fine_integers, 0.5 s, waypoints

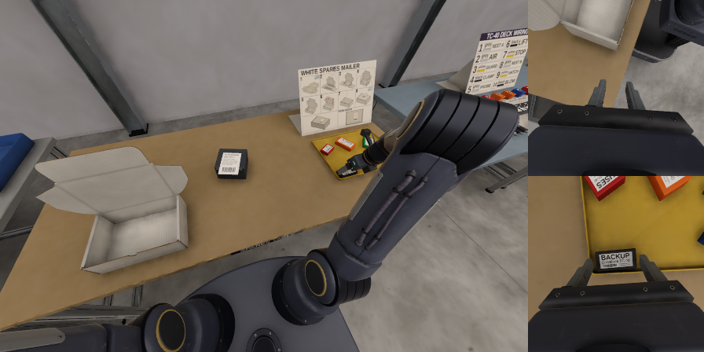R 383 -512 39, 37 0 -93, 2 -100 0, 85. L 254 515 197, 8 -33 -94, -97 -24 0, 36. Base. Head -18 52. Camera 43 -23 598, 58 -19 -79, -31 -95 0
38281,-51157,3859,-30844,-274,-5951,8491,25441,51493,19672,22859,-17855,4038,3575,0,0,0,-3147,9074

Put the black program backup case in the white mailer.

38633,-51443,2314,-30845,-263,-5952,8491,25450,51487,19674,22866,-17860,4024,3575,-7,8,1,-3143,9074
